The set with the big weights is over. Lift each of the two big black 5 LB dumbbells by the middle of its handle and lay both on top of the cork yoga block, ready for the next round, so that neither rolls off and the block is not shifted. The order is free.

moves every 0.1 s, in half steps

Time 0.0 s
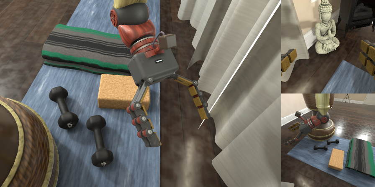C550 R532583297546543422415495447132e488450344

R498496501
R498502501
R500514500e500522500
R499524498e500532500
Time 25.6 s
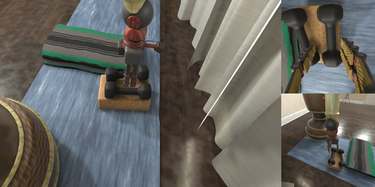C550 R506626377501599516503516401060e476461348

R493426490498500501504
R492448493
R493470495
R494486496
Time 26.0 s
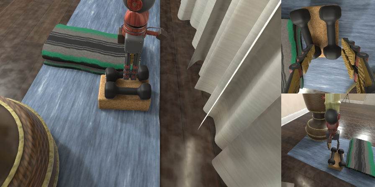C550 R506617376501599515503515401062e476449348

R496494497
hold
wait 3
R496496497
hold
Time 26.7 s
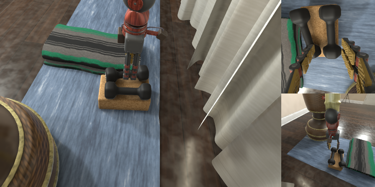C550 R505616376500599515503515401062e476449348

R496498497
hold
hold
hold
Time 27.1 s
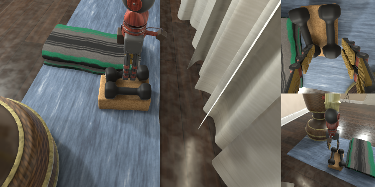C550 R505617376500599515503515401062e476449348

hold
hold
hold
hold
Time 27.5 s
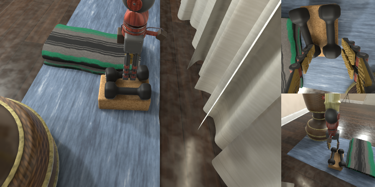C550 R505617376500599515503515401062e476449348

hold
hold
hold
hold
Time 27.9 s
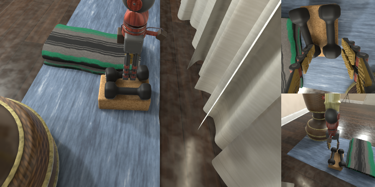C550 R505617376500599515503515401062e476449348

done
